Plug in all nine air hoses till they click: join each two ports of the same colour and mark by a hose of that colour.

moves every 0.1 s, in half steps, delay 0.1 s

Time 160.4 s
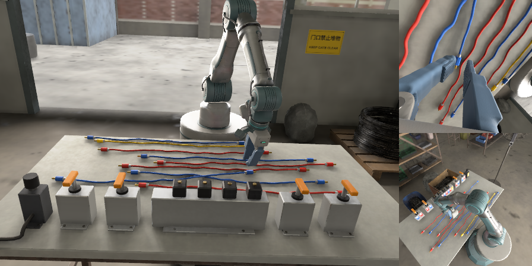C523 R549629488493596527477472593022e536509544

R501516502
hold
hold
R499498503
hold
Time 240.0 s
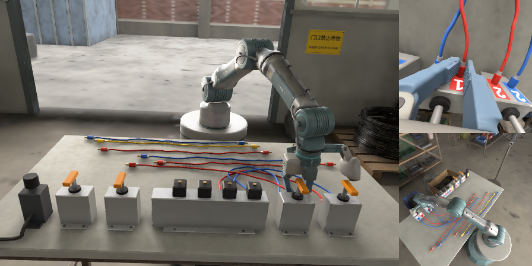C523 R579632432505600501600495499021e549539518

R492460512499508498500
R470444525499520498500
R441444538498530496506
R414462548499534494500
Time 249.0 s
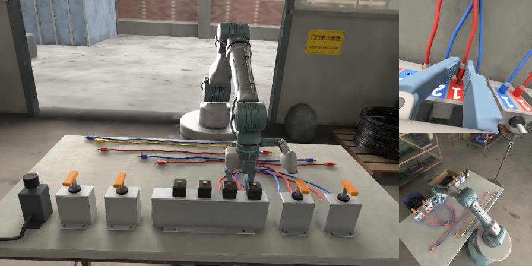C523 R539632436505600500600495500013e529528522

R501498482
R499496487
hold
hold
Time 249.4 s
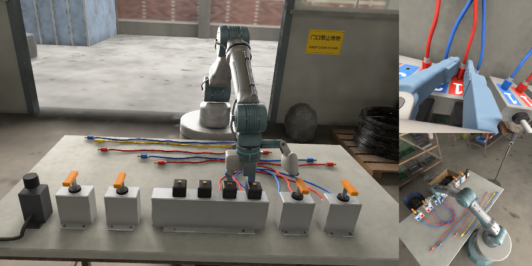C523 R539632434505600500600495501013e529530521

R500498487
R500498480
R501498473
R500500471496498500500
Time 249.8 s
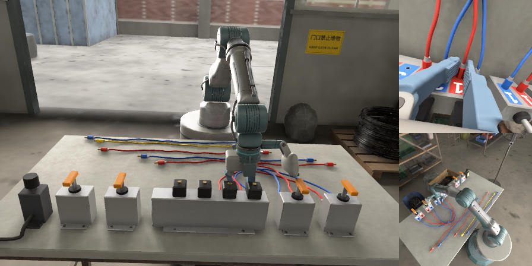C523 R539632433505600501600495500013e529531520

R501500473
R501500478
hold
R501500478493500499500
hold
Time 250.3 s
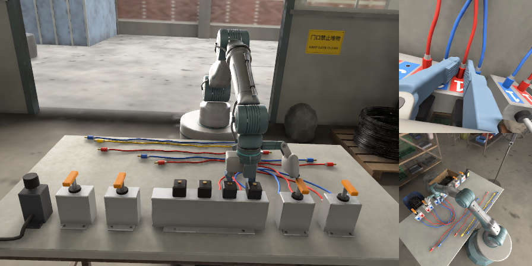C523 R539632432505600501600495501013e529532519

hold
hold
R501500488497500499500
R500500500500500500500
R501500502
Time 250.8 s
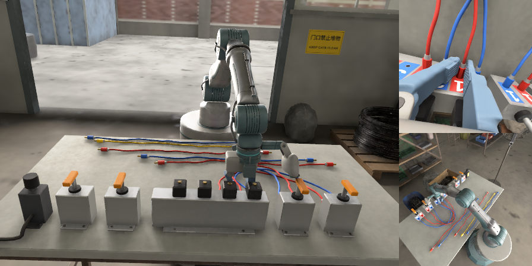C523 R539632432505600501600495500013e529532519

R501500502500500500510
R500500500500500500503
R501496502
R500480504499504498500
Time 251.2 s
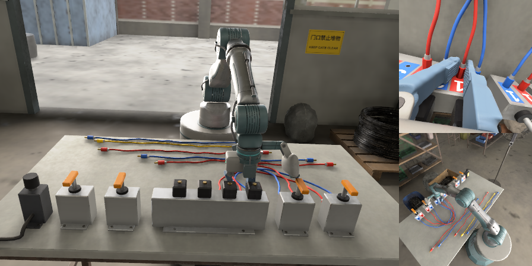C523 R540631432505600501600495500015e529531520

R494462511499510498500
R479444532498522496500
R462446551500532496506
R442464566499540494500
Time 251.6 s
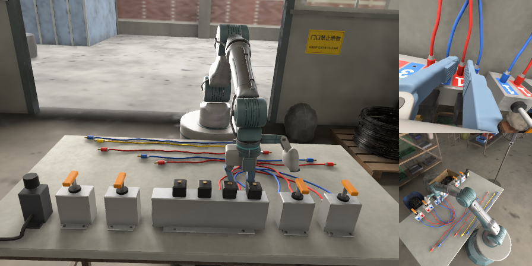C523 R537624436507600500599493490016e527523526

R431488571499540494500
R429500575497542493500
R429502575497542495500
R429500575497542495500
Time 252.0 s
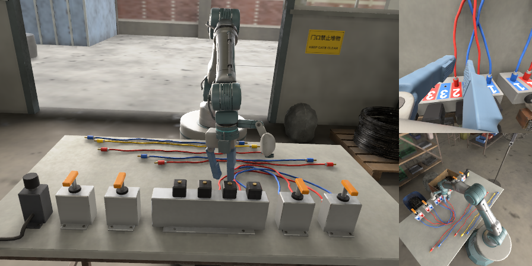C523 R524622449511599495592488463022e519513539

R429502575497540495500
R429502575497542495500
R430502574496542495500
R430500572497542497500
